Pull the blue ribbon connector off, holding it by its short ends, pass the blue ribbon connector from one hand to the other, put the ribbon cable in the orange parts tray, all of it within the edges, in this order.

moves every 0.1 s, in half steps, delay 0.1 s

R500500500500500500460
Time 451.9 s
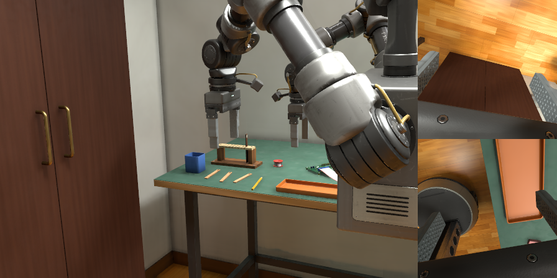C513 R568591630500600500543500590110e624492630 L507568547500600500457500410110e521474483

R509502518500504500460 L500500500500476500500
R524506547502510500460 L500500500500438500500
R539510576504516502460 L500500500500412500500
R548512592504518502500 L500500500500404500500
R551516600506522502500 L502500500500404500500
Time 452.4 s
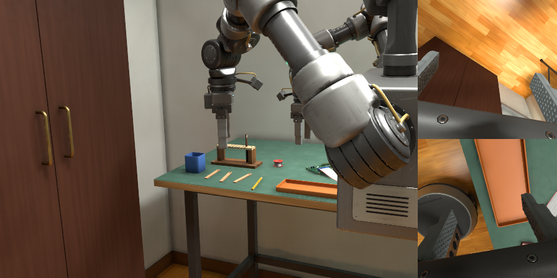C513 R575592644499600502552499586068e632497633 L507569547500600500509500400110e517476483

R551520602506524502500 L502500500500404500500
R551524602506524502500 L500500498500404500500
R551526600506526502500 L498500500500404500500
R550532598508528504500 L498500500500404500500
R549538600508530504500 L500500500500402500500
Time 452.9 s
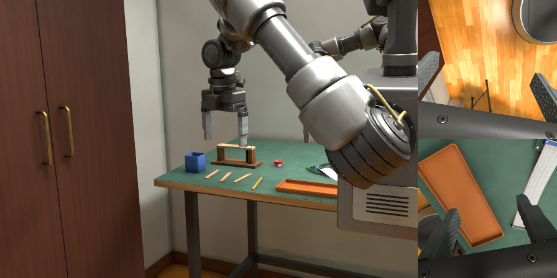C513 R588599669497600506569498572068e640507636 L507569547500600500581500441110e511481483

R548548598508532504500 L500500498500402500500
R546556594508534506500 L500500500500402500500
R540564584510536506500 L500500500500404500500
R539572576510538506500 L500500500498404500500
R529572559508532506500 L500500500498406500500e490514506
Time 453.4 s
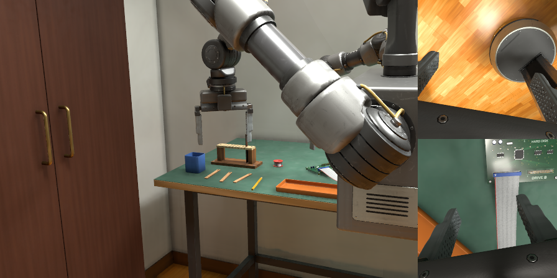C513 R599614692494599513588499548068e642521641 L507568547500600500597500523110e505485483

R520568543506522506500 L500500500500404500500
R511548525504512504500 L500500498500426500500
L500500496500462500500
hold
hold
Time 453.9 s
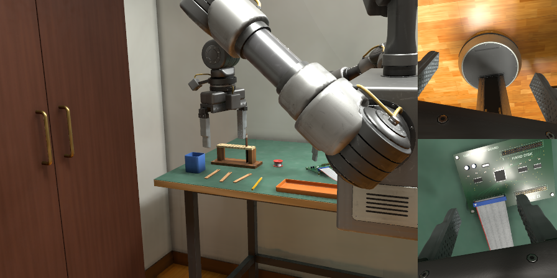C513 R602624698493598516592500538068e642529643 L507569547500600500574500568110e503488484

hold
R502520500500498500486
R504540498500496500500
R504544498
R502534498
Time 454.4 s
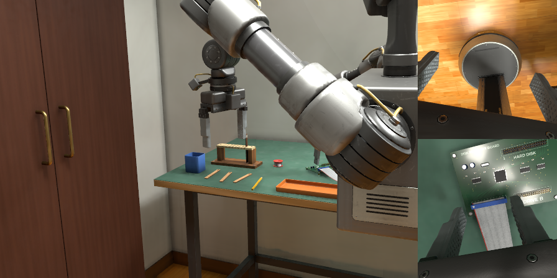C513 R602630698493598516592500540054e641532643 L507569547500600500574500567110e503488484

R500524500
R500518498
R500512500
R500506500 L500500500
R500502500
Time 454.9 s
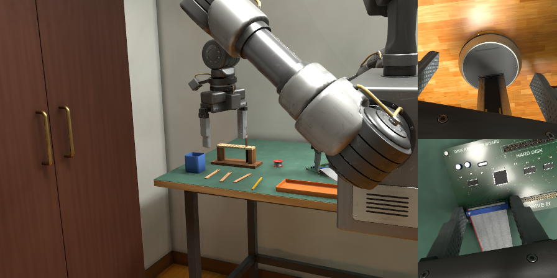C513 R602634698493598516592500540054e640534644 L507569547500600500574500567110e503488484

hold
hold
R500500498500500500460
R500500500500500500460
R500500500500500500460
R500500500500500500490
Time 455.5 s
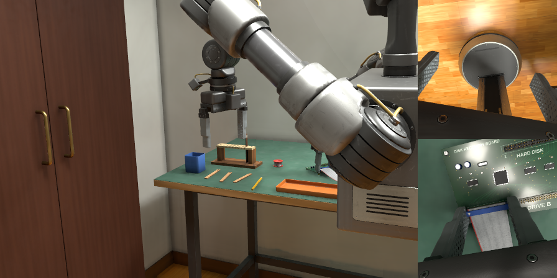C513 R602634698493598516592500540047e640534644 L507569547500600500574500567110e503488484

R500498500500500500490
R500494500500500500490
R500490500
R500484500
R500478500
R500472500
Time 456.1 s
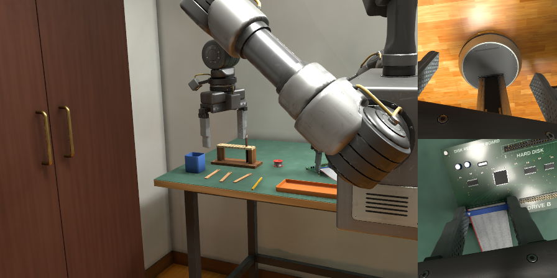C513 R602634698493599515592501540047e641534644 L507569547500600500574500567110e504488484

R498468500
R500470500e496478498
R500484498e494486500
Re498494500
hold
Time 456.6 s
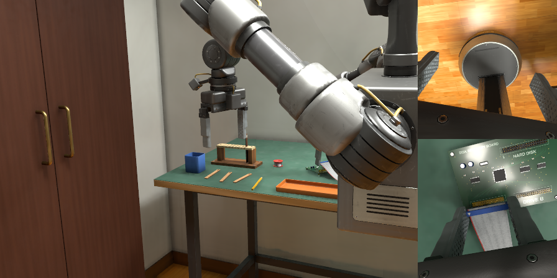C513 R602629698493598516592500540047e641530643 L507569547500600500574500567110e503488484

R502500500
hold
hold
hold
hold
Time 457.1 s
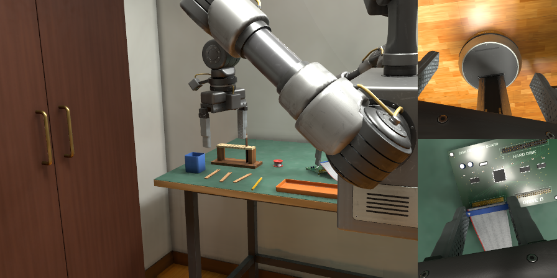C513 R603629698493598516592500540047e641531643 L507569547500600500574500567110e503488484

R500480494 L496496506502500496460
R501458486500498500500 L493492512506500494460
R499440476498494500500 L491488516508500492460
R497436470496486502500 L489488516508500490460
R494436466492476504500 L489488518509500488460
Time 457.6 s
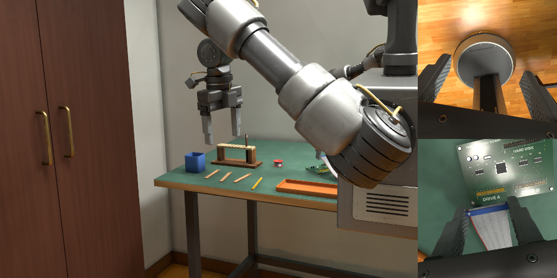C513 R602619694491598515590501544047e646526641 L505567550505600505574493567069e502489483

R490438461490468508500 L491490518510500490461
R484438457490464510500 L495490520510500490500
R480438451490464510500 L495490520510500490500
R476440447490464510500 L495490520508500490500
R473442445491464512500 L497492518509500488500
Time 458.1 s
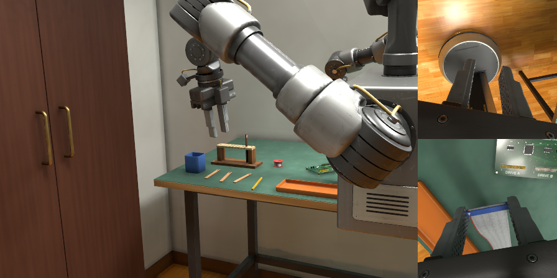C513 R598603683481598502572512568047e651516636 L503564555514598513573481566030e498491481

R469444441491464514500e515464479 L497492520511500488500
R465446438493464514500 L499492520510500490500
R461446434493464516500 L499492520510500490500
R457448432495464516500 L501492520508500490500
R455452430495464518500 L503494520508500490500
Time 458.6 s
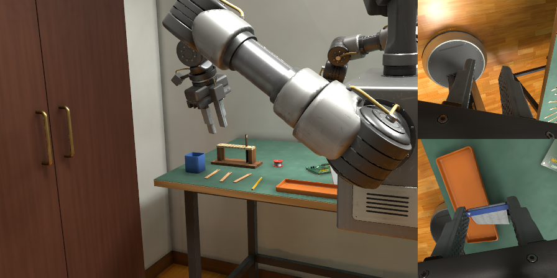C513 R589589667470595490545523586047e655508631 L503562560523595521570469564030e495494480

R451454428495464518500 L505494520510500490500
R447456424495464518500 L503496520511500488500
R446458421497466518500 L503494518509500488500
R444462419497466520500 L505496520509500488500
R442464421499466522500e506508500 L509496522510500490500
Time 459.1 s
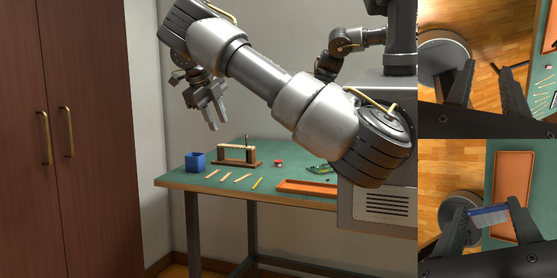C513 R576578647461589477512530595047e658508629 L504561565532590528567457561030e491499480

R438468421499468524500 L511498521510500490500
R434470417499468524500 L509498520510500490500
R432472415499468524500 L509496520510500490500
R430474417501470524500 L511498521508500490500
R428480417501470526500 L513498521509500488500
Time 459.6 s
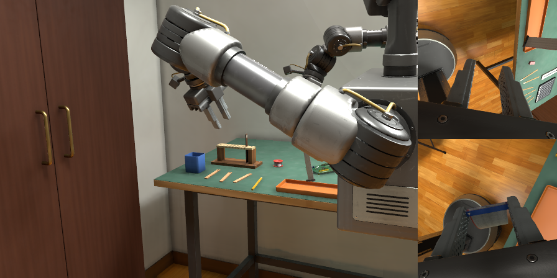C513 R559571626452581465479528594047e656512632 L507560571539585536563447557030e488504480

R428484417501470528500 L515500521509500488500
R426486416503472528500 L515500521510498490500
R424488418503474528500 L515500521510498490500
R424492420503474528500 L517500519511500488500
R425496426503476528500 L517500521511500488500
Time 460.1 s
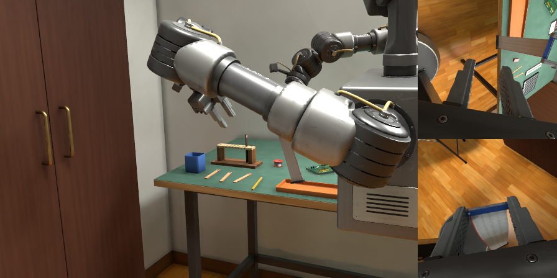C513 R541568605445570454450518585047e644512637 L511560576547577543557437552030e485510481

R431500435503480526500 L519502521508500490500
R437502439503482524500 L521502521508500490500
R446504449503486522500 L519504519506500492500
R454504458501488518500 L517504515504500494500
R462504466501490514500 L515502513
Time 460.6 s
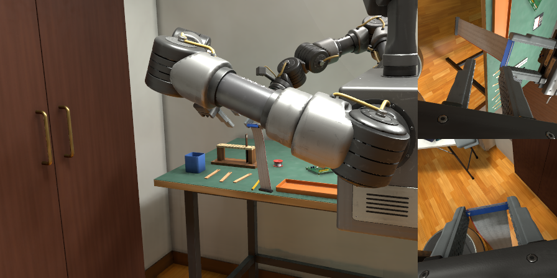C513 R526568590441560447436504576047e628507639 L516561581552571547552430548030e484516483

R469504475501492512500 L512502511502500500500
R481502487 L506502506
R492500496
hold
hold
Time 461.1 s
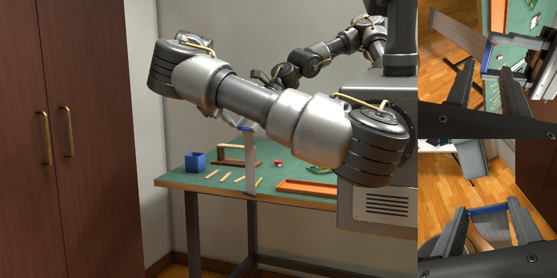C513 R522569587440558445433500574047e623507639 L517561583552571548552429548030e484517484

hold
hold
hold
hold
L512514511
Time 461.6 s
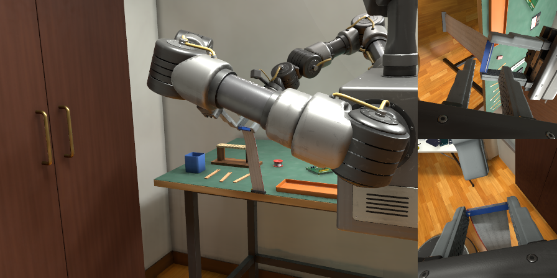C513 R522569587440558445433500574047e623507639 L517561583552571548552429548030e484517484

L523530521
L527536523
L521530521
L517520513
L510512506
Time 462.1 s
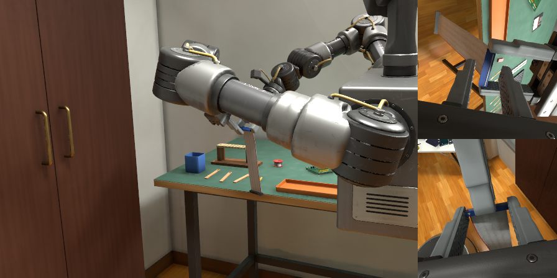C513 R522569587440558445433500574047e623507639 L522569588552571548552429548030e486521489

L504504502
hold
hold
L502500500500500500470
hold
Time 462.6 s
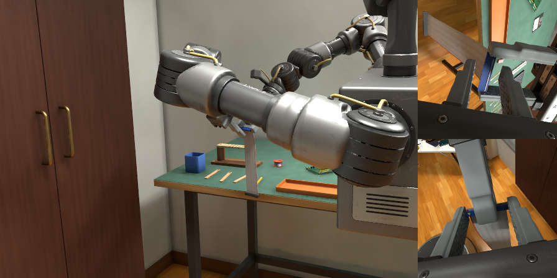C513 R522569587440558445433500574047e623507639 L523569588552571548552429548030e486522490

hold
hold
hold
L500498500
hold
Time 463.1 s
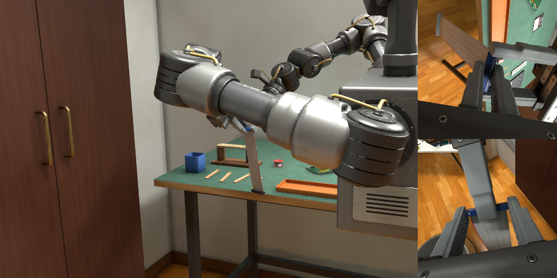C513 R522569587440558445433500574047e623507639 L523570588552571548552429548010e486522490

hold
hold
hold
hold
hold
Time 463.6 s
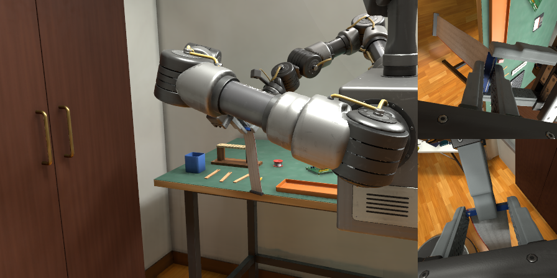C513 R522569587440557445433500574047e623507639 L523569588552571548552429548010e486522490

hold
hold
hold
hold
hold
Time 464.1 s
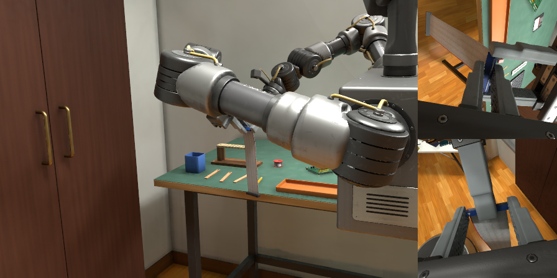C513 R522569587440557445433500574047e623507639 L523569588552571548552429548010e486522490

hold
hold
hold
hold
hold
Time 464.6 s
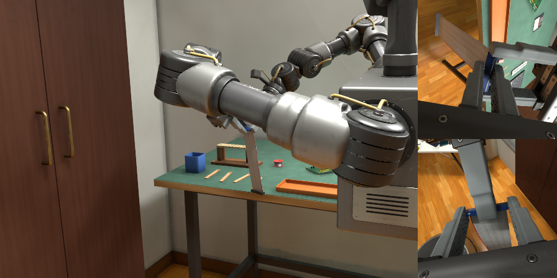C513 R522569587440557445433500574047e623507639 L523569588552571548552429548010e486522490

hold
hold
hold
hold
hold
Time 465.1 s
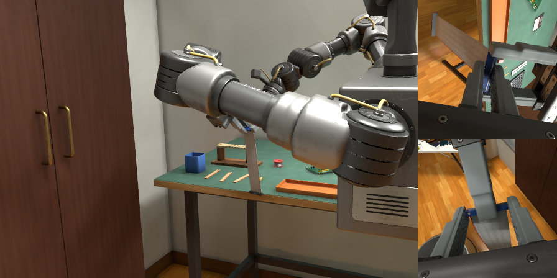C513 R522569587440557445433500574047e623507639 L523569588552571548552429548010e486522490

hold
R500502500500500500511
hold
hold
R500498498
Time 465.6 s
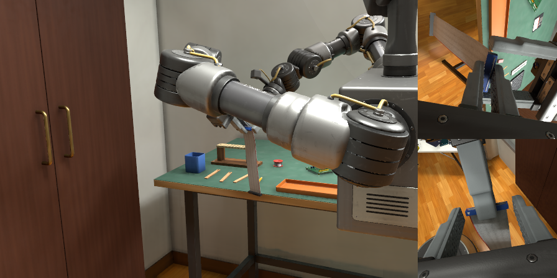C513 R522569587440557445433501574058e623507639 L523569588552571548552429548010e486522490

R500498498
Re496486494
Re493474488
R500498500500500502540e491468484
R514490511500500502540e517480489
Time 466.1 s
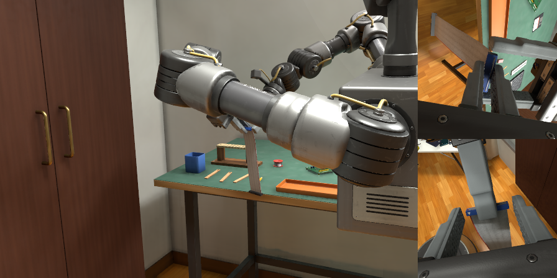C513 R522569587439557445433500574059e622503637 L523569588552571548552429548010e486522490

R533480526500500500540e550500494
R556478543502508496536
R574486553502518492500
R584496556503528488500
R586508554505532484500e609526477
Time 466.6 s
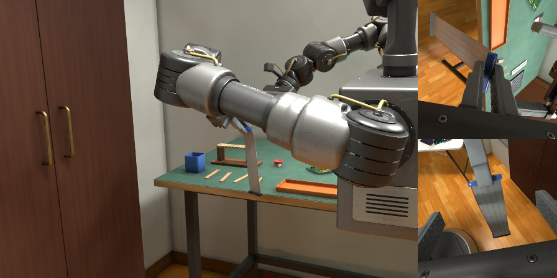C513 R536565598436560452442502581110e644507635 L523569588552571548552429548010e486522490

R588520554505536484500e598494456
R590528556505538486500e595478442
R596536556505540486500e591476434
R598544555503538488500e581482434
R598552555502538490500e571482433
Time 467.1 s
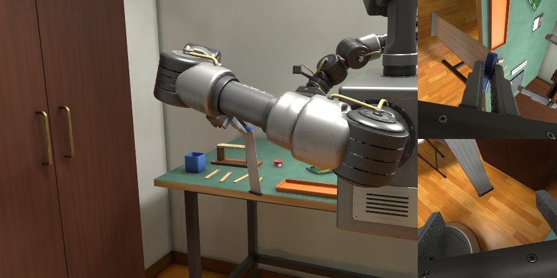C513 R559573612431569476471504596110e667505621 L523569588552571548552429548010e486522490

R596558554502538490500
R592562550502538492500
R588568548504538494500
R584574544504540496500
R580578542502540496500
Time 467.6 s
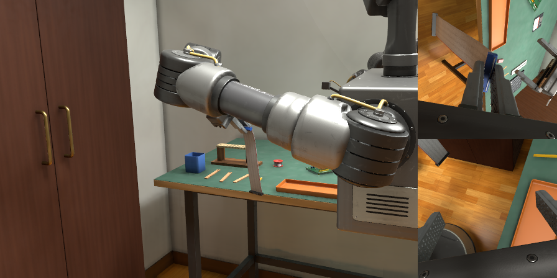C513 R582589625431572501505503600110e682505608 L523569588552571548552429548010e486522490

R574584539502540498500
R568590537504540500500
R557596531504540500500
R547598526504542502500
R531592517504532502500
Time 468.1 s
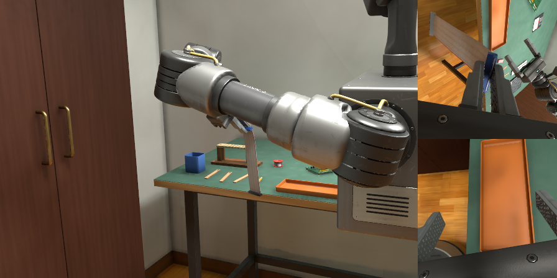C513 R598612634435571527540501592110e689520608 L523569588552571548552429548010e486522490

R520582509502518500500
R510556502500508500500
R504526500
hold
hold
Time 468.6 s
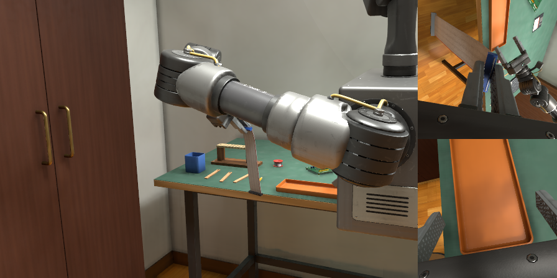C513 R601625635437570533547500588110e689530612 L523569588552571548552429548010e486522490

hold
hold
hold
hold
hold
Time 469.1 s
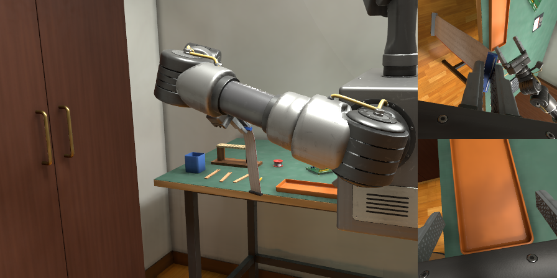C513 R601624635437571533547500588110e689530612 L523569588552571548552429548010e486522490

hold
hold
hold
hold
hold
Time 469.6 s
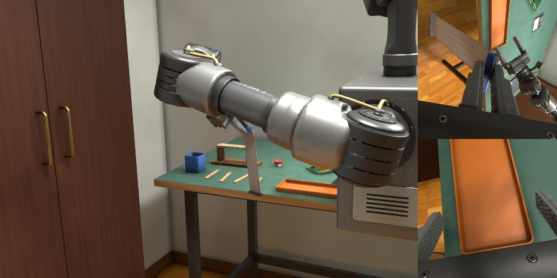C513 R601624635437571533547500588110e689530612 L523569588552571548552429548010e486522490

hold
hold
hold
R498514500
R498530502
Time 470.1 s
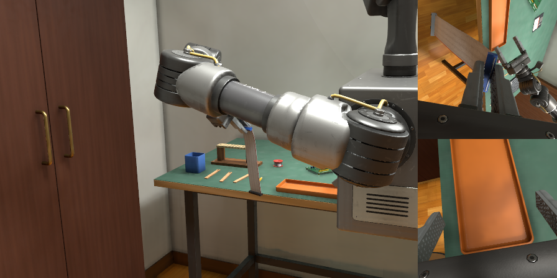C513 R601625635437571533547500588110e689531613 L523569588552571548552429548010e486522490

R498538502
R500536502
R500530500e496528510
R500524498
R500514498
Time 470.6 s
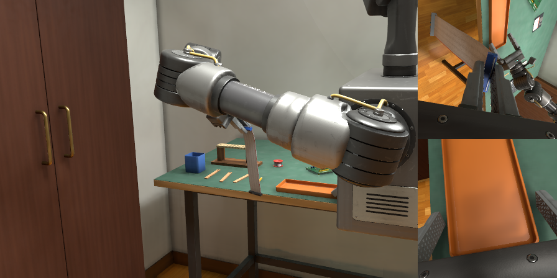C513 R600634636437570533547500588110e687538616 L523569588552571548552429548010e486522490

R500508500
R500504500
hold
hold
R500498500500500500460
R500498500500500500460
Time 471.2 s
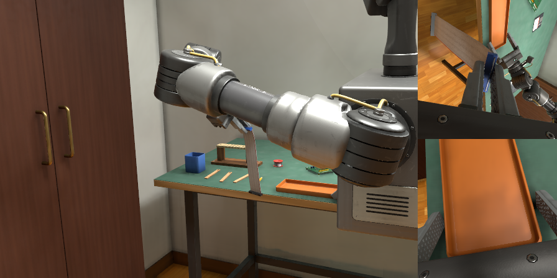C513 R600635636437571533547500588110e687539617 L523569588552571548552429548010e486522490

R500500500500500500460
R500500498500500500460
R500500498500500500490
R500500500500500500490
R500498500500500500490
R498486498
R494474496
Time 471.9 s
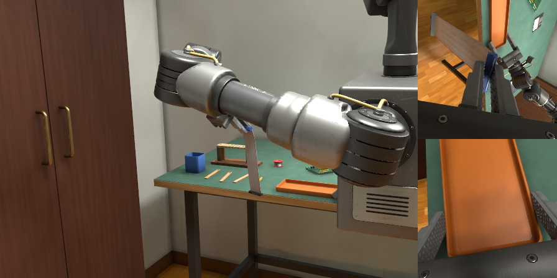C513 R600635635438571533547500588100e687538617 L523569588552571548552429548010e486522490

R486470491500492498500
R479472485500482496500
R473478483500472494500
R471484481498468492500
R469488479498466492500
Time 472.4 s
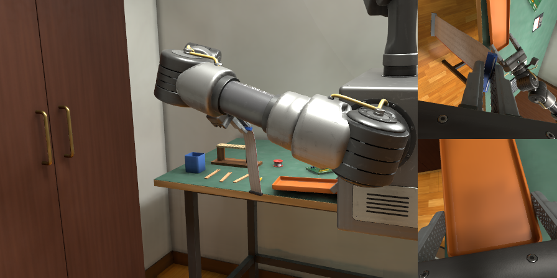C513 R596628632436573524534499594099e685532618 L523569588552571548552429548010e486522490

R465490476498464494500
R459490472500464496500
R453492470500464496500
R447494468498464498500
R442494463498462500500
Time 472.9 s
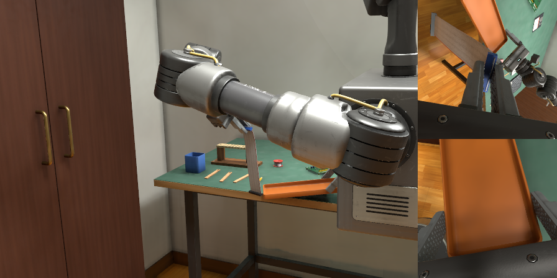C513 R585626625436577502502499600099e677533625 L523569588552571548552429548010e486522490

R434494461498464500500
R426496457498464500500
R420496452498464502500
R416498450498464504500
R414498450498466506500
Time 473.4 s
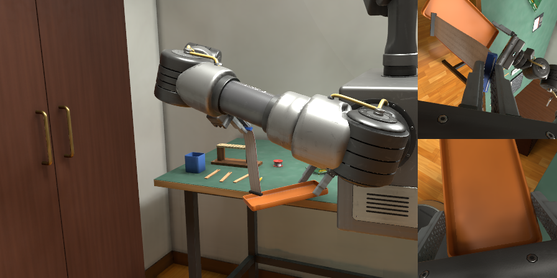C513 R567626615439577480470501595099e662543636 L523569588552571548552429548010e486522490

R414498450498470506500
R414498450498472506500
R414498452498474506500
R414500452498476506500
R418500454496478506500e405538518
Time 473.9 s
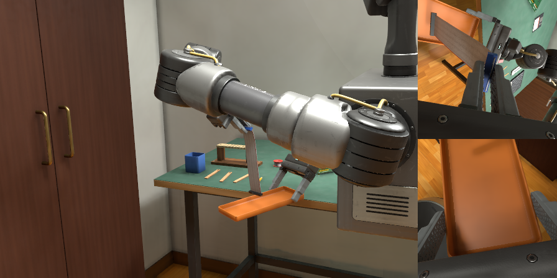C513 R545626602444574463446501584099e639556645 L523569588552571548552429548010e486522490

R426500457498480506500e411530512
R438500465498484506500e424522507
R449500472498488506500
R463498478498492504500
R481498487500496502500
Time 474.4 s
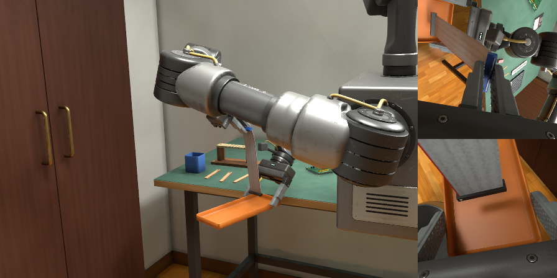C513 R529626593447571453434500575099e622562647 L523569588552571548552429548010e486522490

R492498496500498502500
hold
hold
L500516498498500502500
L496536496496500504500
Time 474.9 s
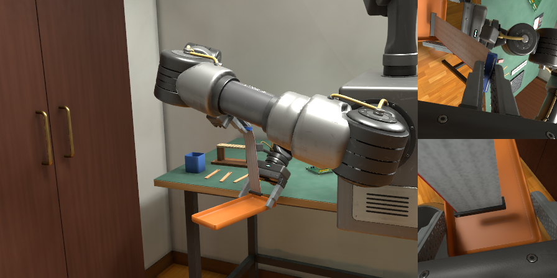C513 R527626592447570453433500574099e621562647 L523569588552571548552429548010e486522490

L490554490494500506500
L483564483494500508500
L473572475494500508500
L465576468494500508500
L460574464494500506500
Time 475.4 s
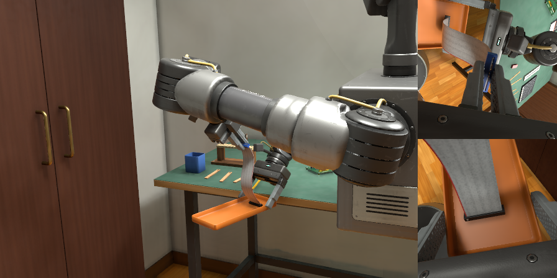C513 R527626592447570453433500574099e621562647 L519585584548576544556435551010e484528489

L456570460494500506500e479518475
L454570458494500508500e479522475
L452568456496500508500e479522473
R500500498 L452566454496500506500
L450564454494500506500
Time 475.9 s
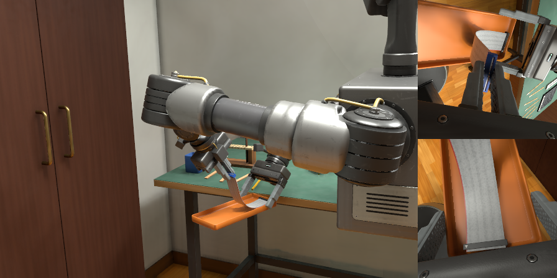C513 R527626592447570453433500574099e621562647 L507603574544581540560441554010e478534482

L452564456494500508500
L454562460494500508500
L464556466494500506500
L471550473494500506500
L483542481496500506500
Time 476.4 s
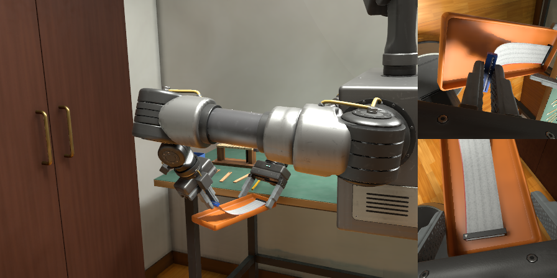C513 R527626592447570453433500574099e620562647 L496619564540585536563447557010e476540478

L490532490496500506500
L496516496
hold
L500500500
hold
